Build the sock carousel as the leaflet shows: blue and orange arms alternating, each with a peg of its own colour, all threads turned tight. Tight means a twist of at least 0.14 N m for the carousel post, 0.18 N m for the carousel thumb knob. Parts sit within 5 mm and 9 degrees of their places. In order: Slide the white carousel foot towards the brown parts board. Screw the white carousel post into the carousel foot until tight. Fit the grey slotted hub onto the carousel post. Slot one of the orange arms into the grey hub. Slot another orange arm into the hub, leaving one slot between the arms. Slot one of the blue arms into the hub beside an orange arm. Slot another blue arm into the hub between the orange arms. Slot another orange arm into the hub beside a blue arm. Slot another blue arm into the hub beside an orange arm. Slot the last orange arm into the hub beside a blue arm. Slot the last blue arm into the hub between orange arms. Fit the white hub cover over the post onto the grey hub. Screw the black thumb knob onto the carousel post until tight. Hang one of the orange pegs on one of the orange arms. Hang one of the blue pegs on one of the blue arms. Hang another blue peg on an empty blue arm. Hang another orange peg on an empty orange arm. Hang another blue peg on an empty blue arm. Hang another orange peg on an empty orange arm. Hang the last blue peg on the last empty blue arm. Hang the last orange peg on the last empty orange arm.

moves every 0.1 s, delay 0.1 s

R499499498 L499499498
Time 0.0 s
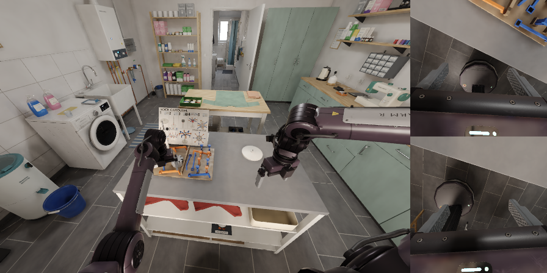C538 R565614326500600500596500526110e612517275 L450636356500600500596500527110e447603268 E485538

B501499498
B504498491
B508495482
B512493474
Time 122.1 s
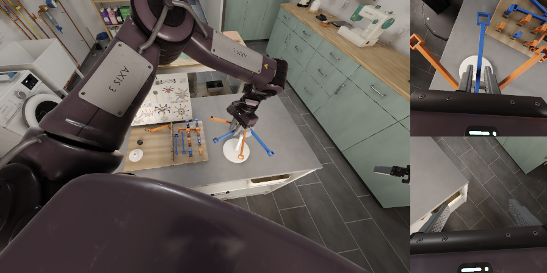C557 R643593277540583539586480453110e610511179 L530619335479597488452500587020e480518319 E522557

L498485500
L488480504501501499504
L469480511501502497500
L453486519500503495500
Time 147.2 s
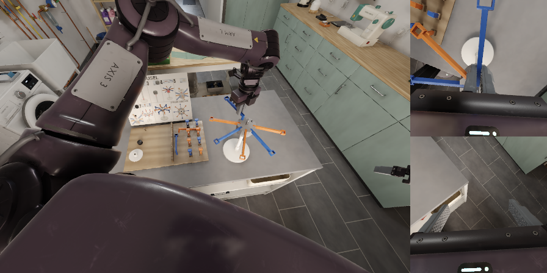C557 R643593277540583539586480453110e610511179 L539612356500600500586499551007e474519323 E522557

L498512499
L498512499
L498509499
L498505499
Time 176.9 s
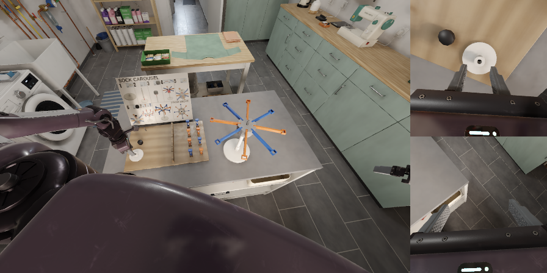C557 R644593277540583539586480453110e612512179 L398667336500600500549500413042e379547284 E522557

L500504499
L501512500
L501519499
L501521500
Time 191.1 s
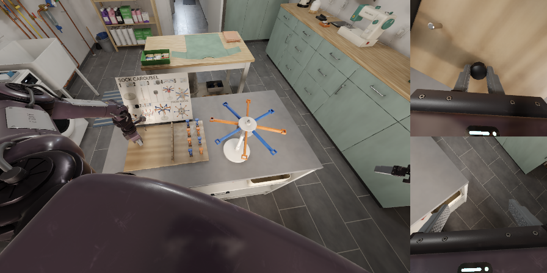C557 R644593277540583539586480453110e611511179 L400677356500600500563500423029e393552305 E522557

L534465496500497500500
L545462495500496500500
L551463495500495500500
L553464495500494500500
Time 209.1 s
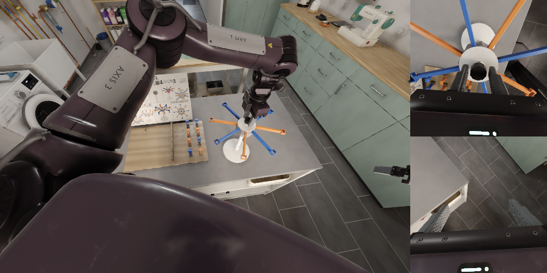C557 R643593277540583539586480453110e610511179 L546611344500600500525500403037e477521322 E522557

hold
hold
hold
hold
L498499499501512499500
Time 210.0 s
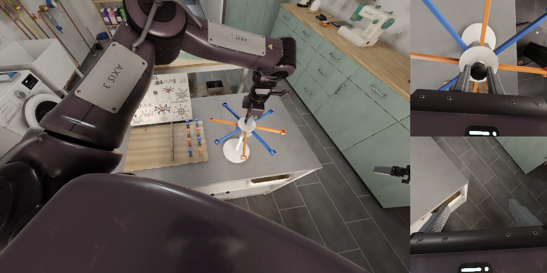C557 R643593277540583539586480453110e610511179 L546612344500600500464500407029e478517320 E522557

L498499499500551500500
L498499499500551500500
L498499499500551500500
L498499499500551500500e505496495
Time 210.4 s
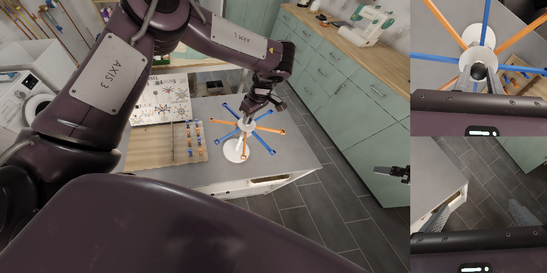C557 R643594277540583539586480453110e610511179 L546612344500600500413500451028e479513317 E522557

L498499499500551500500e504501498
L498499499500551500500e503502499
L498499499500551500500e503502499
L498499499500551500500e504502499
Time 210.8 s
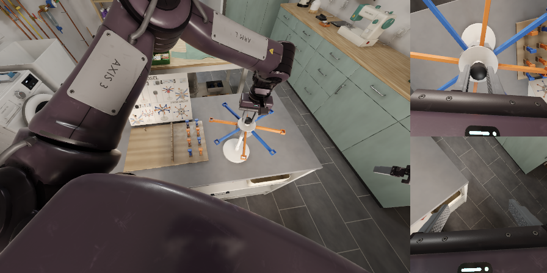C557 R643593277540583539586480453110e610511179 L546612344500600500404500527028e480511316 E522557

L498499499500551500500e503502499
L498499499500551500500e503502499
L498499499500551500500e503501499
L498499499500551500500e503502500
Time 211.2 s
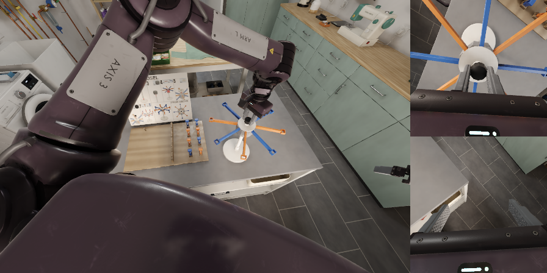C557 R643593277540583539586480453110e610511179 L546611344500600500459500591028e480511316 E522557

L498499499500551500500e503501499
L498499499500551500500e504500498
L498499499500551500500e504502499
L498499499500551500500e503503500
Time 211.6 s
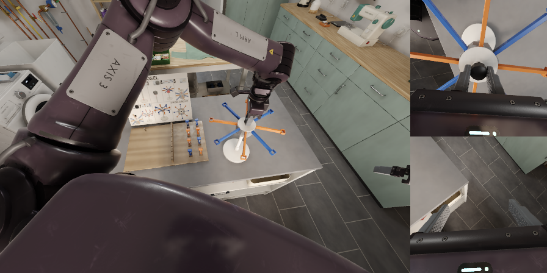C557 R643593277540583539586480453110e610511179 L546612344500600500526500596028e480511316 E522557

L498499499500551500500e503503500
L498499499500551500500
L498499499500550500500
L498499499500551500500
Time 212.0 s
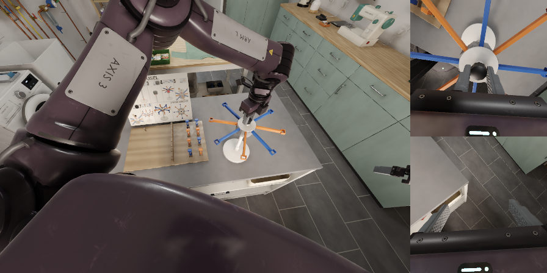C557 R643593277540583539586480453110e610511179 L546612344500600500587500550028e480510315 E522557

L499499499500551500500
L498499499500539500500
L498499499500518500500
L498499499500504500500
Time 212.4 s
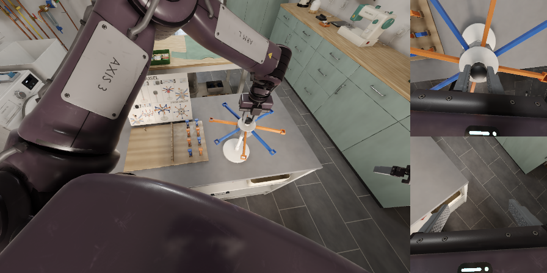C557 R643593277540583539586480453110e610511179 L546612344500600500599500487028e482505311 E522557

hold
hold
L498499499500500500510
L498499499500500500509
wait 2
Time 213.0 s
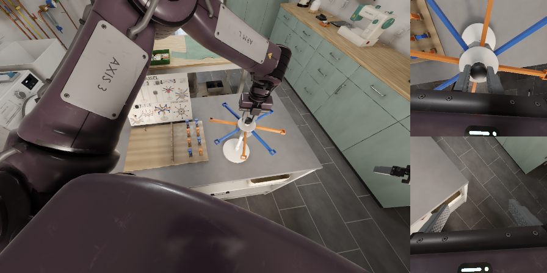C557 R643593277540583539586480453110e610511179 L546612344500600500599500487029e482505311 E522557

hold
hold
L499500499500488500500
L499500499500467500500
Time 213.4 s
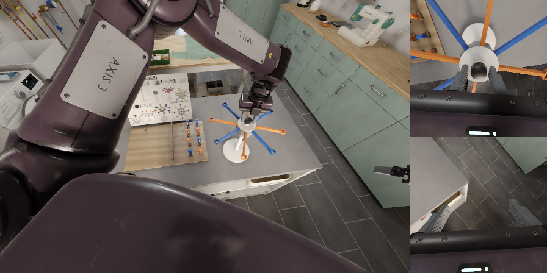C557 R643593277540583539586480453110e610511179 L546612344500600500600500494037e482506312 E522557

L498499500500452500500
L498499500500448500500
L498500499500448500500
L498500499500447500500
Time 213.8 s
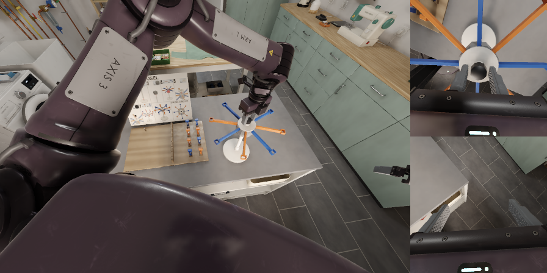C557 R643593277540583539586480453110e610511179 L546612344500600500582500557037e480509315 E522557

L498499499500447500500
L498499499500448500500
L499499499500448500500
L498500499500447500500
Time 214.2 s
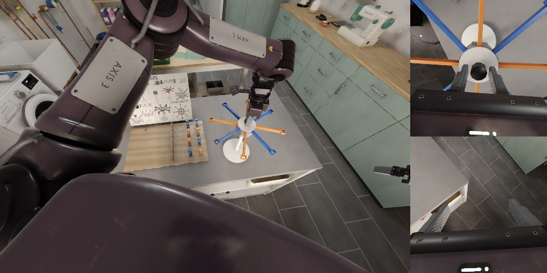C557 R643593277540583539586480453110e610511179 L546612344500600500515500599037e478516319 E522557

L498500499501448500500
L498500499500448500500e502510503
L498499499500448500500
L498499499500448500500e504502499
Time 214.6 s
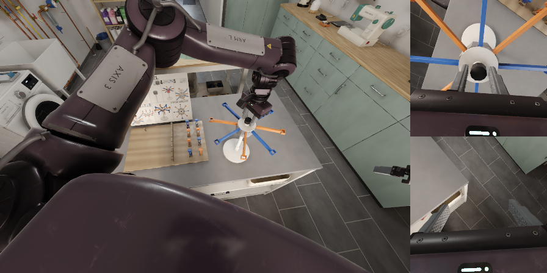C557 R643593277540583539586480453110e610511179 L546612344500600500431500573037e477522322 E522557

L499499498500447500500e505498497
L499499498501447500500e504502499
L498499499501448500500e503501499
L498500500500448500500e503502499
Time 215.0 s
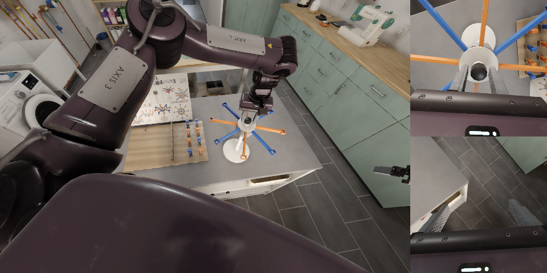C557 R643593277540583539586480453110e610511179 L546612343500600500401500511037e477522322 E522557

L498499500500447500500e504502499
L498499499500447500500e503499498
L498499498500448500500e503501499
L499499499500448500500e504503499
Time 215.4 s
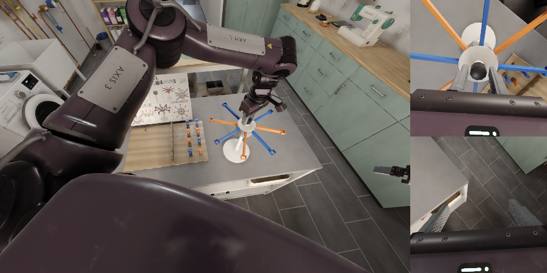C557 R643593277540583539586480453110e610511179 L546612343500600500424500436037e477521322 E522557

L499500500500447499500e503501499
L498500499500447500500e503502499
L498499499500448500500e503502499
L498499499500448500500e503501499
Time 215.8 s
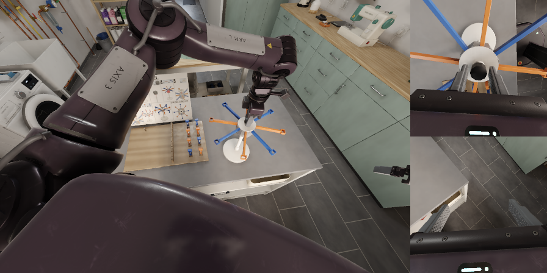C557 R643593277540583539586480453110e610511179 L546612344500600500494500400037e477521322 E522557

L498499499500447500500e503501499
L498499499500447500500e503502499
L498500499500460500500
L498499499500481500500
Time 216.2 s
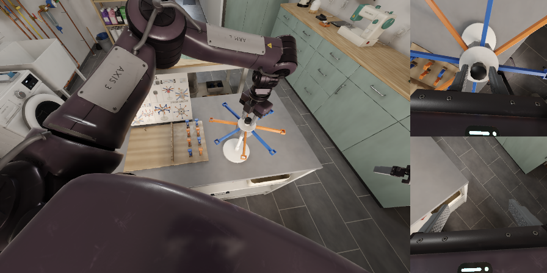C557 R643593277540583539586480453110e610511179 L546611344500600500566500425037e477521322 E522557

hold
hold
L499500499500501500483
hold
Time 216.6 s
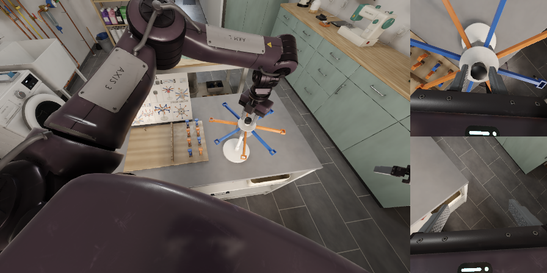C557 R643593277540583539586480453110e610511179 L546611344500600500573500431037e477522322 E522557

hold
L498499499
hold
hold
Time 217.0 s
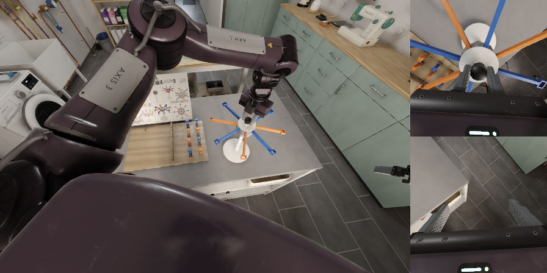C557 R643593277540583539586480453110e610511179 L546612344500600500572500431029e477522322 E522557

hold
hold
L498499499500512499500
L498499499500533499500
L498499499500548500500e506488493
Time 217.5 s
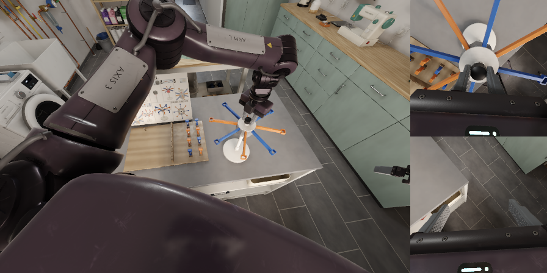C557 R643593277540583539586480453110e610511179 L546612344500600500554500416029e477521322 E522557

L498499499500553500500
L498499499500553500500
L498499499500553500500e507487491
L498499499500553500500
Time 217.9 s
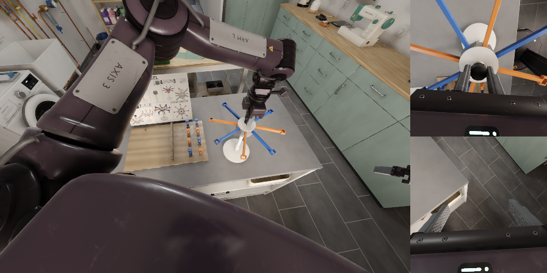C557 R643593277540583539586480453110e610511179 L546612344500600500476500403029e479515319 E522557

L498499499500553500500
L498499499500553500500e505495495
L498499499500552500500e504500498
L498499499500552500500e503502499
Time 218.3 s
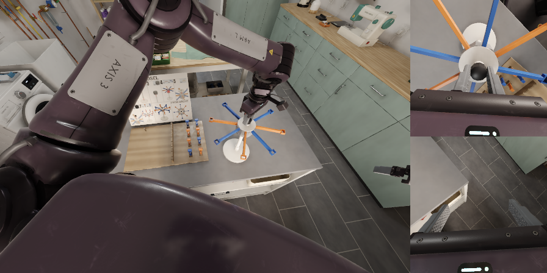C557 R643593277540583539586480453110e610511179 L546612344500600500413500450029e480512316 E522557

L498499499500553500500e503503500
L498499499500553500500e503502500
L498499499500553500500e504500498
L498499499500553500500e504502499
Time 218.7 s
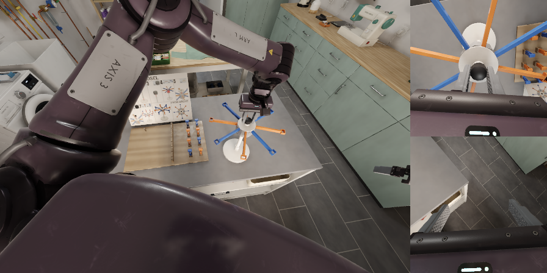C557 R643593277540583539586480453110e610511179 L546612344500600500402500519029e480512316 E522557

L498499499500553500500e504503500
L498499499500547500500e504502499
L498499499500537500500e504502499
L498499499500530500500
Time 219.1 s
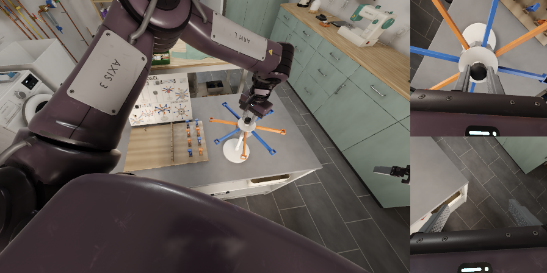C557 R643593277540583539586480453110e610511179 L546612344500600500440500580028e480511316 E522557

L498499499500528500490e504502499
L499499499500528500500
L499499499500528500500e503503500
L498499499500529500500
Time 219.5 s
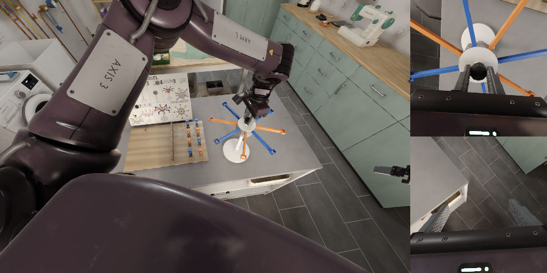C557 R643593277540583539586480453110e610511179 L546612344500600500478500598029e480511316 E522557

L498499499500529500500e503501499
L498499499500529500500e502503500
L498499499500530500500
L498499499500524500500e503501499
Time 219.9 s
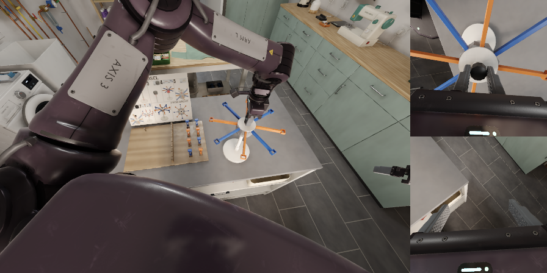C557 R643593277540583539586480453110e610511179 L546612344500600500524500597030e480511316 E522557

hold
hold
L498499499500502500500
hold
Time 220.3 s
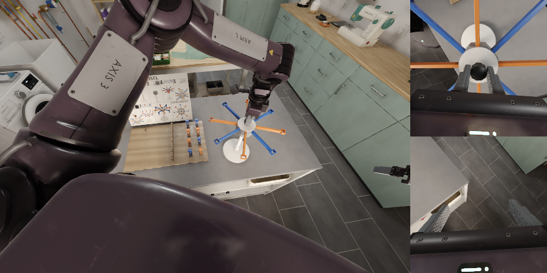C557 R643593277540583539586480453110e610511179 L546612344500600500533500594029e480512316 E522557

hold
L499499499500501500512
hold
hold
hold
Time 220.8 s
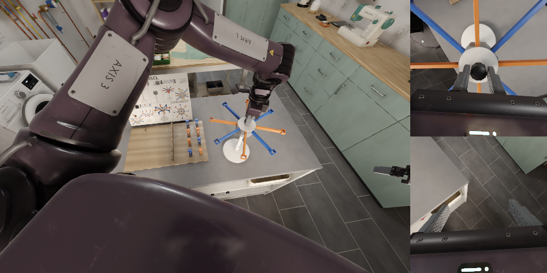C557 R643593277540583539586480453110e610511179 L546612344500600500534500594039e480512316 E522557

L498499499
hold
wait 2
L489497502500499499487
L477493505500498499500
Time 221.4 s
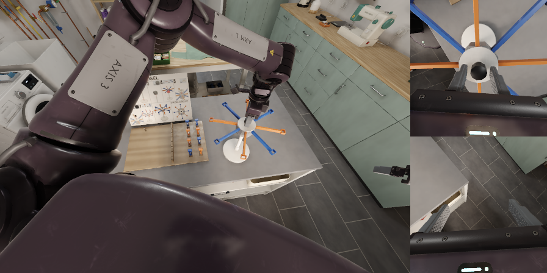C557 R643594277540583539586480453110e610511179 L546612344500600500534500594041e480511316 E522557

L461488510500496500500
L447485513500493500500e456494512
L439486512500491500500e447497512
L436490510499490500500e445502509
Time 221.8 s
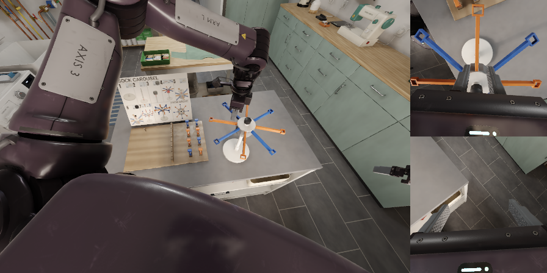C557 R643594277540583539586480453110e610511179 L527607349501600500526499597028e464507320 E522557

L440499504500489500500e448506506
L445510498500489501500e453513505
L455524491500489501500e462522506
L467537486500490501500
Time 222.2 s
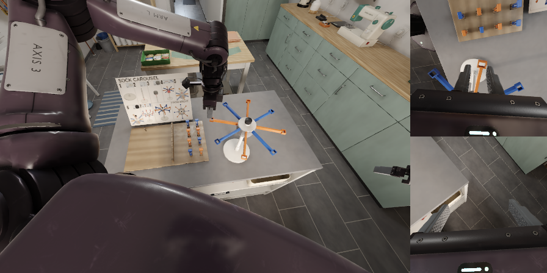C557 R644593277540583539586480453110e611511179 L503609350500600500510500600028e440510323 E522557

L478549481500490500500e483533509
L485556479500489500500e490539511
L491557479500490500500e501536510
L496554481500492500500e508531509
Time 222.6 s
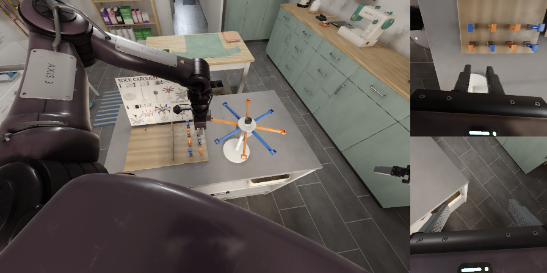C557 R644593277540583539586480453110e611511179 L494631342500600500493500600028e430524327 E522557

L498545486500495500500e510525507
L499535492500497499500e506524504
L499524496e501523502
L499515499e501517502
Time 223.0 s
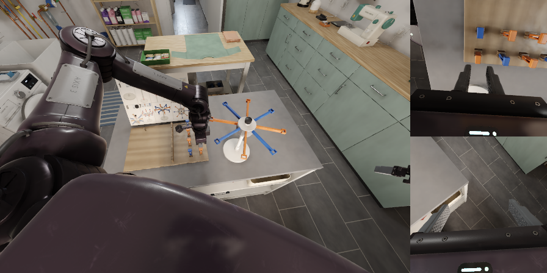C557 R643592277540583539586480453110e610511179 L494650337500600500486500599028e433537330 E522557

Re504498503 L499507500
hold
L499500499
hold
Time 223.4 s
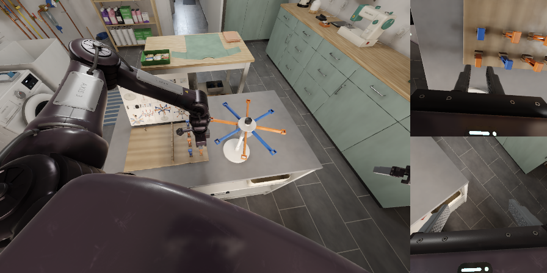C557 R644593277540583539586480453110e611512179 L494653337500600500486500599028e433541330 E522557

hold
hold
L498507499
L498515498e503516501
L499521498500499500500e505519501
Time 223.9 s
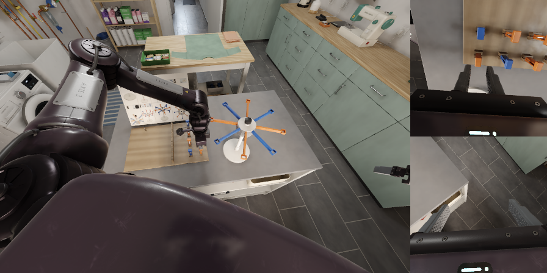C557 R644593277540583539586480453110e611512179 L494655337500600500486500599028e433544330 E522557

L499521499e507516501
L499516499e505512500
L498509499
L498504499
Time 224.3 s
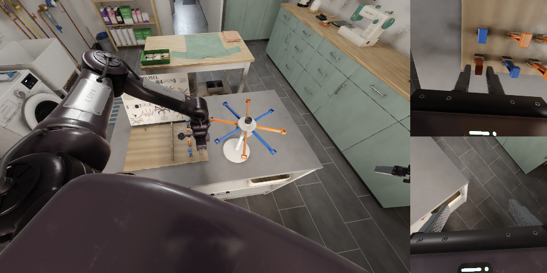C557 R644593277540583539586480453110e611511179 L494663336500600500486500599028e434549330 E522557

hold
hold
L499499500500500500472
L499500500
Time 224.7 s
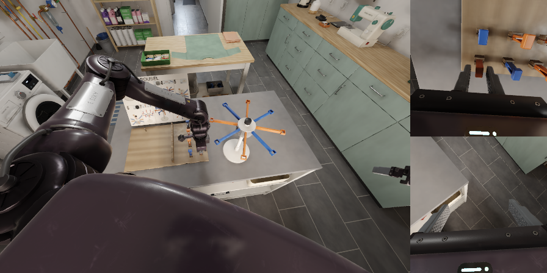C557 R644594277540583539586480453110e611512179 L494665336500600500486500599028e435550330 E522557

hold
hold
hold
hold
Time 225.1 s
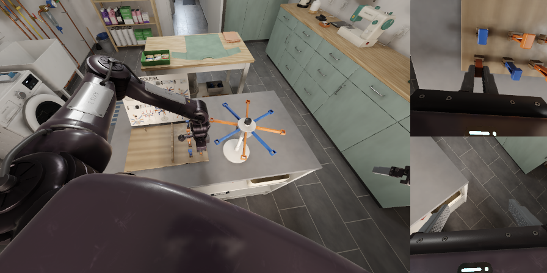C557 R644594277540583539586480453110e611512179 L494665337500600500486500599013e435550330 E522557

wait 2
L499491499
L499481499
L499471499
L498463500
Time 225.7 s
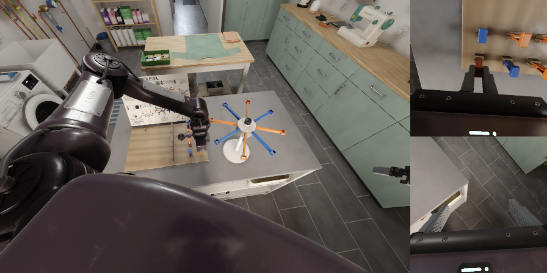C557 R644594277540583539586480453110e611512179 L494659336500600500486500599013e432546330 E522557

L499456501500502500500
L501451501500505500500
L502446503500508501500
L503442505500510501500e499469495
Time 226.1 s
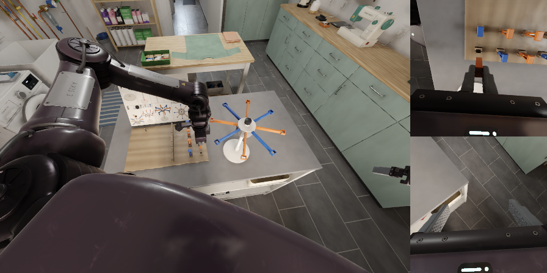C557 R644594277540583539586480453110e611512179 L494639337500600500491500600013e428535328 E522557

L505441506500512500500e502464493
L506441507499513500500e506460491
L509444511499512500500e513457490
L513450516500511500500e518464491
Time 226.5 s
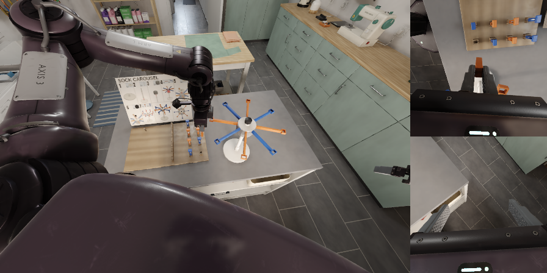C557 R644593277540583539586480453110e611511179 L497615340500600500507500600013e428522325 E522557

L517466522500509500500e524478496
L519483524500506500500
L516493520500503500500
L509498512501502500500
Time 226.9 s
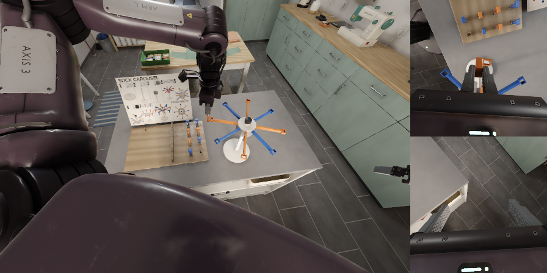C557 R644593277540583539586480453110e611512179 L504600349500600500520500598013e437511323 E522557

L502500505
hold
hold
hold
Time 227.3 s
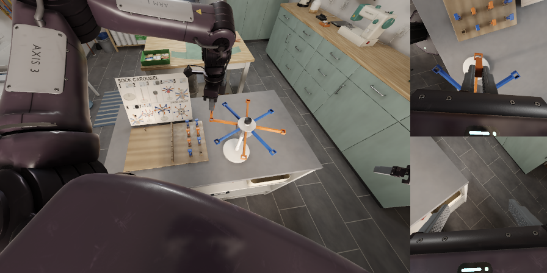C557 R643593277540583539586480453110e610511179 L507599352500600500522500597013e440511323 E522557

hold
hold
L500500500
hold
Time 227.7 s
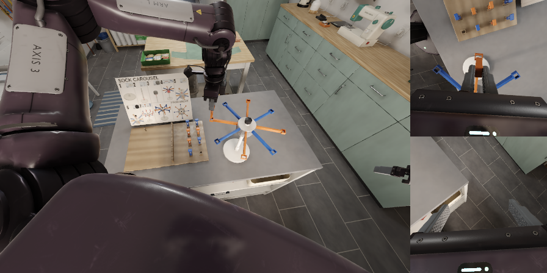C557 R644593277540583539586480453110e611511179 L507599352500600501522500597013e440511323 E522557

L498500499
L498500499
hold
hold
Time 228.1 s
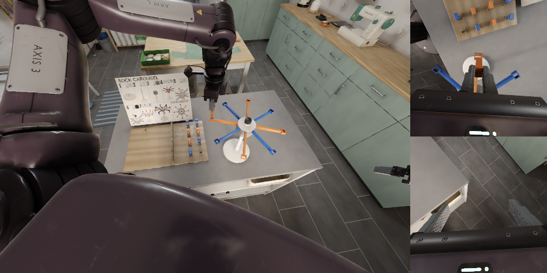C557 R643593277540583539586480453110e611511179 L507600353500600501522500597013e441511323 E522557

L499503499
L498507499
L498510499
L498510499
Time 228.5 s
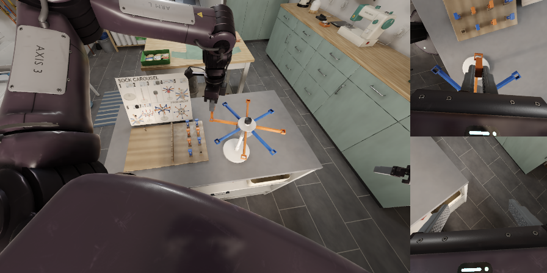C557 R643593277540583539586480453110e611511179 L507601352500600500522500597013e441511324 E522557

L498506499
hold
hold
L499502499499500500500
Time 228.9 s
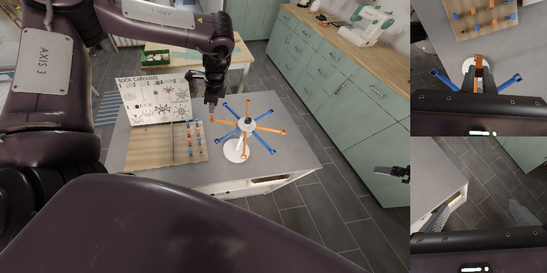C557 R643593277540583539586480453110e611511179 L507604353500600501522499598013e441513325 E522557

hold
hold
L498506499
L498511499
